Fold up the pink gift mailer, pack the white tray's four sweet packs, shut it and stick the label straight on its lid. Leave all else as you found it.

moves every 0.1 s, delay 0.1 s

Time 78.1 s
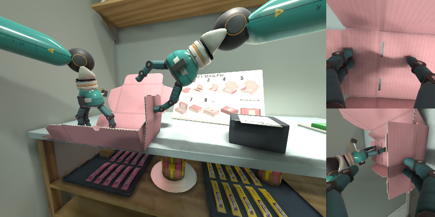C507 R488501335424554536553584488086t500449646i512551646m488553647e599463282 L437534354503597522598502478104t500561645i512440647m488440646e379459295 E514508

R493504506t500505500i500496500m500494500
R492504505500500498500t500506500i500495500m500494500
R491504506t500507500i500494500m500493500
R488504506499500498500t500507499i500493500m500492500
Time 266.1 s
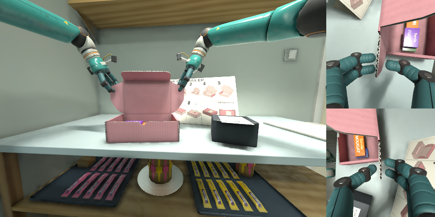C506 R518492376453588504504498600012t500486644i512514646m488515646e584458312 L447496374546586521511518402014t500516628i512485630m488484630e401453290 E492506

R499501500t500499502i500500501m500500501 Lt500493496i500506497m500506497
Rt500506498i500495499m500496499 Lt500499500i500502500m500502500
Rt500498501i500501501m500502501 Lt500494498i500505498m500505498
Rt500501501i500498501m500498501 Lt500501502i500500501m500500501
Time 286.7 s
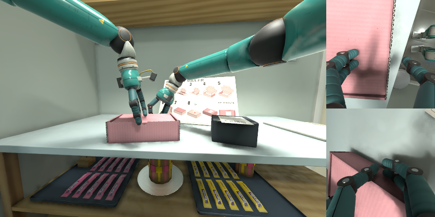C506 R487525382446584505578547542006t500488645i512511647m488511647e562472318 L480517342521598505509503400084t500551645i512450647m488449646e411444292 E492506

Lm500509502
R502494502t500497500i500503500m500503500 L499501498t500502500i500498500m500507502
R508482504t500496500 L499488498
R513471504500501499500t500494500i500505500m500505500 L494477499496497499500t500503500i500497500m500505501
R517466500500502499500t500496500e514478497 L486474501496491497500m500497500
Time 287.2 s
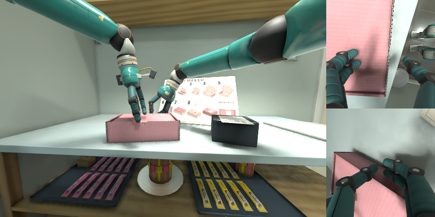C506 R490518383446584505578547541013t500484645i512514647m488514647e563468318 L479512341521598503511501401084t500553645i512448647m488454648e411442291 E492506

R519466493499506499500t500495500i500505500m500506500e525475494 L476480503496484495500t500503500i500497500m500491499
R523467484497514499500i500504500e540473489 L468487505496478494500
R525468475496519499500t500495500i500506500m500506500 L464490505495476494500t500503500i500496500m500492499
R527468471496520499500 L463492505495476494500i500497500
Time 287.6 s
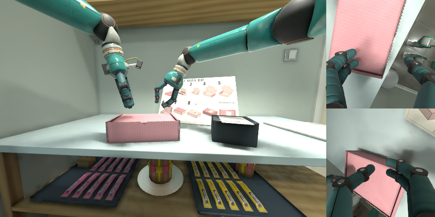C506 R500504377449585512585547525023t500479646i512519647m488519647e579457313 L466506343528596504539493408093t500556645i512445647m488446647e401441285 E492506

R528467470496520498500t500495500i500506500m500506500 L463492505496476494500t500504500i500496500m500496500
R528467470495520498500t500496500 L464492505496475494500t500503500i500498500e477498481
R523473475496517499500e525476479 L464491505495475494500t500504500i500497500m500497500e480496481
R512487487498509499500 L464491505495476494500e481498481
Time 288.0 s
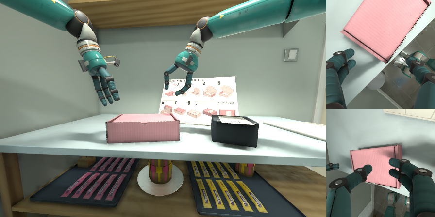C506 R511491365455587522589546498033t500474646i512525647m488525647e594445304 L451502345534594509568482429100t500559646i512442647m488442647e391440277 E492506

L463492506496476494500t500503500i500496500m500496500e481500481
L462493506496475494500e483501483
L463491506496475493500t500503500i500496500m500496500e485499483
L464491505496476494500i500498500
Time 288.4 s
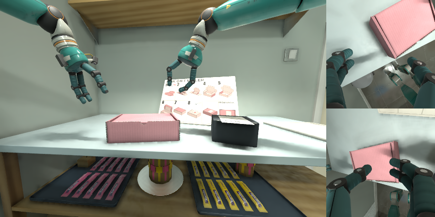C506 R512490364457587522589545496034t500474646i512525647m488525647e594444303 L435498348538591517587471459107t500562646i512438647m488438647e383440270 E492506

L464491505496476494500t500503500i500497500m500497500
L463493505495475494500
L464492505495475494500t500503500i500497500m500497500
L465491505496476494500
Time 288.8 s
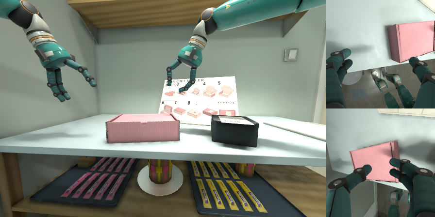C506 R512490364457587522589545496034t500474646i512525647m488525647e594444303 L420494350539589525592461495113t500566646i512435647m488435647e378441264 E492506

L464491505496475494500t500503500i500497500m500497500
L464492505496475494500
L471494504497480495500
L485497502498490497500
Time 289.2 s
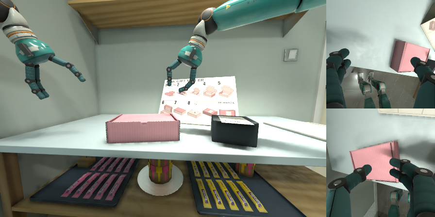C506 R512490364457587522589545496034t500474646i512525647m488525647e594444303 L405491353537587533584454528119t500569645i512432647m488432647e375441259 E492506

hold
hold
hold
hold
Lt500502500i500498500m500498500
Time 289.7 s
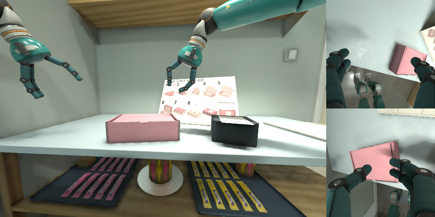C506 R512490364457587522589545496034t500474646i512525647m488525647e594444303 L404491353537587533583453530122t500570645i512431647m488431647e375442259 E492506

Lt500504500i500496500m500496500
Lt500505500i500495500m500495500
Lt500504500i500496500m500496500
hold
Lt500501500
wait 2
B498499497
B491497485
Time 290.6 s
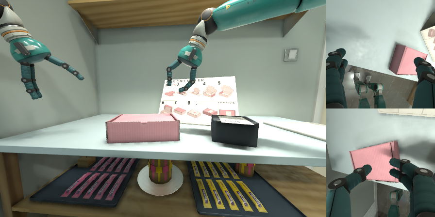C506 R512490364457587522589545496034t500474646i512525647m488525647e594444303 L404491353537587533583453530126t500575645i512426647m488426647e376441259 E492506

B480495467
R502498498 B470493450
B463492439
B460492435
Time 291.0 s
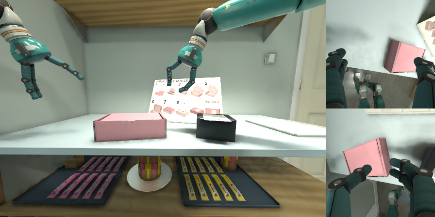C506 R512490364457587522589545496034t500474646i512525647m488525647e597444299 L404491353537587533583453530126t500575645i512426647m488426647e378441260 E492506

B461492437
B467493445
B475495459
B486497476
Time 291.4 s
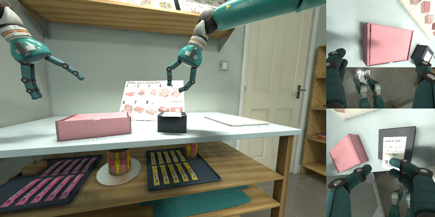C506 R512490364456587522589546496034t500474646i512525647m488525647e595444301 L404490353537587533583453530126t500575645i512426647m488426647e376442260 E492506

hold
L498502502
hold
hold
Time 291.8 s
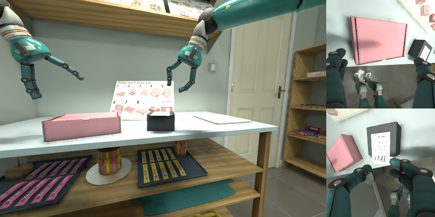C506 R512490364456587522589545496034t500474646i512525647m488525647e594444303 L404491353537587533583453530126t500575645i512426647m488426647e375441259 E492506

hold
hold
hold
R497505497504507504500 Lt500497500i500503500m500503500
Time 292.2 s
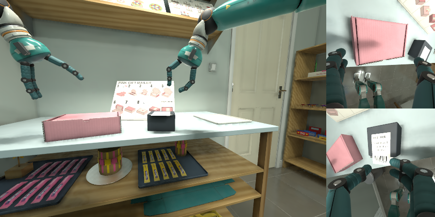C506 R512490364457587522589545496034t500474646i512525647m488525647e594444303 L404491353537587533583453530126t500575645i512426647m488426647e375442259 E492506

R495510492507515508500 Lt500493503i500505502m500505502
R494512489509518510500 Lt500497500i500503500m500503500
R493511490509518511500 Lt500497501i500502501m500501501
R492512490509518511500 Lt500488503i500509503m500509503
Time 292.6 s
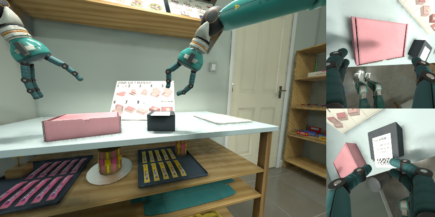C506 R509494361454579540581556484034t500474646i512525647m488525647e601444299 L404491353537587533583453530123t500570647i512430648m488430648e375442259 E492506

R492513490509518510500 Lt500497499i500503499m500502499
R492512490509517510500 Li500501498m500506498
R492512490509517511500 Lt500503497i500502497m500505497
R492511491509518511500 Lt500499499i500502499m500501499
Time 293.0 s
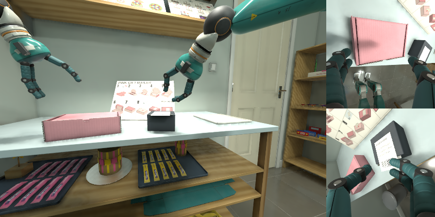C506 R506499357456566561567570473034t500474646i512525647m488525647e601448300 L404491353537587533583453530114t500566646i512434647m488436648e375442259 E492506

R492511491509518511500t500501500i500499500m500499500 Lt500497500i500504500m500503500
R491511492509518511500 Lt500496500i500505500m500504500
R491512491509518511500e473522521 Lt500496500i500505500m500504500
R491512491509518511500e468523522 Li500505500m500504500e500500500
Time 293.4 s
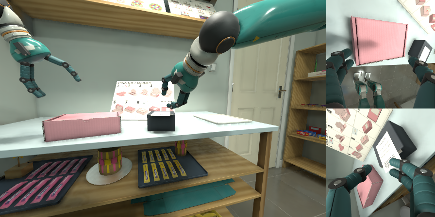C506 R503503354463552577549581468033t500474646i512525647m488525647e597455305 L404491353537587533583453530108t500564646i512438647m488439647e375442259 E492506

R491512491509518511500e462523521 Lt500493500i500505500m500504500
R490513491509518511500e448504519 Lt500492500i500505500m500504500
R491512491509518510500e438488516 Lt500494500i500505500m500504500e500500500
R491510492510518510500e437495512 Lt500496500i500505500m500504500
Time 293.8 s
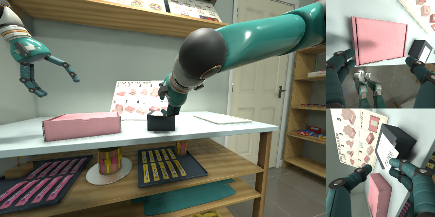C506 R499509350481534592524593471033t500475646i512524647m488524647e573460315 L404491353537587533583453530093t500555646i512445647m488445647e375442259 E492506

R492513491509518510500e443510509 Lt500496500i500505500m500504500
R491509492509518511500e444511504 Lt500494500i500505500m500504500
R492512492507517510500e444505499 Lt500499500i500505500m500504500
R495507495505511506500e462499497 Lt500499500i500503500m500504500
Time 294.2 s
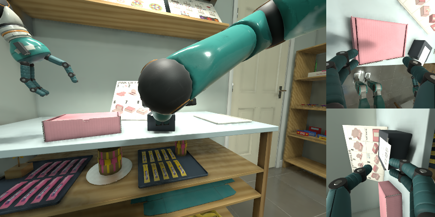C506 R496513347499522598506598479032t500475646i512524647m488524647e555462318 L404491353537587533583453530085t500551646i512450647m488448647e375441259 E492506

R498502498e485499498 Lt500499500m500504500
Re499501500 Lt500497500
Lt500493500i500507500m500506500
R500501501t500501500i500499500m500498500 Lt500498500i500504500m500503500
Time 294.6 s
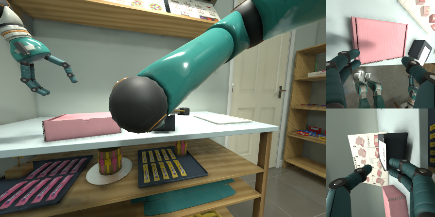C506 R495514346507517598498599483032t500475646i512524647m488524647e545462317 L404491353537587533583453530079t500549646i512453647m488453647e375441259 E492506

R501505508502500500500t500504499i500497499m500496499e496497499 Lt500497500
R502511515504500499500t500503500i500497500m500497500e491497498 Lt500495500i500504500m500505500
R502513518505500499500t500506499i500495499m500495499e489496498 Lt500499500i500502500m500503500
R502511518504500500500t500501500i500498500m500499500e488495497 Lt500497500i500505500m500505500
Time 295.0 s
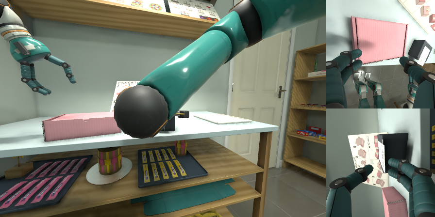C506 R496517350507513599499599487027t500478645i512522646m488521647e542462316 L404491353537587533583453530069t500544646i512458647m488457647e375441259 E492506

R502508516t500505499i500496499m500496499e490493497 Lt500497500i500503500m500502500
R501503515t500500501i500499500m500499500e493489497 Lt500488498i500509499m500509499
R501502515t500504499i500498499m500497499e497492498 Lt500498500i500502500m500502500
R501500514500500500500t500499501i500501501m500501501 Lt500492499i500506499m500507499
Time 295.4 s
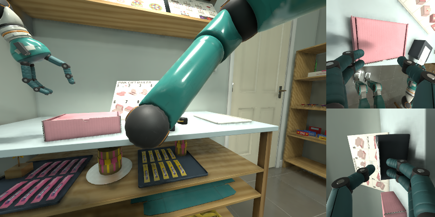C506 R496520357507510599499599490021t500481645i512519646m488519646e539458315 L404491353537587533583453530057t500537645i512464646m488463646e375441259 E492506

R502501508i500500501 Lt500503500i500498500m500498500
Rm500501501 Lt500502500
hold
hold
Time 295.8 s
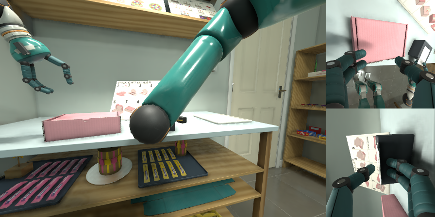C506 R497520360507510599499599490022t500480646i512519647m488519647e540458315 L404491353537587533583453530058t500538645i512463646m488463646e375441259 E492506

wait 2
Rt500503499i500498499m500497499 Lt500497500i500502500m500502500
Rt500509497i500494498m500493498 Lt500489498i500508499m500508499
R499500501t500504499i500497499m500497499 Lt500496500i500503500m500503500
Rt500508497i500494498m500494498 Lt500487498i500510499m500510499
Rt500498501i500502501m500501501 Lt500500501i500501501m500501501
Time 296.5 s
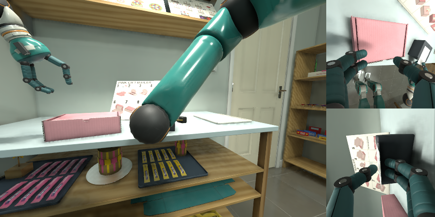C506 R496520360507510599499599490012t500486644i512515645m488515646e540458315 L404491353537587533583453530048t500532645i512467646m488467646e375441259 E492506

Rt500507498i500495499m500494499 Lt500494499i500505500m500505500
Rt500497502i500500501m500500501 Lt500505501i500497501m500498501
Rt500504499i500496499m500496499
Rt500512494i500490496m500490496 Lt500505501
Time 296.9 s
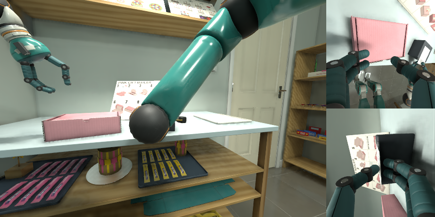C506 R496520360507510599499599490007t500488644i512513645m488512646e540458315 L404491353537587533583453530042t500529645i512470646m488470646e375441259 E492506

Rt500497501i500501501m500502501
Rt500495502i500504502m500504502 Lt500498500i500502500m500502500
Rt500501500i500502501m500500501 Lt500490498i500508499m500508498
Rt500514494i500491496m500489496 Lt500496500i500503500m500503500
